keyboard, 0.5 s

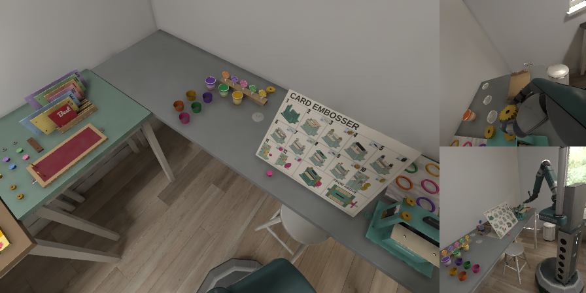R 695 587 12, 48 43 77, 69 36 -63, 20, tips 15 22 124, 15 71 125, 6 44 63. Base. Head 64 58. Camera 1618, 0 85 53, 100 0 0

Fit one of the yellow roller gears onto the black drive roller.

> d26 f10 s13 i3 e13 j27 x15
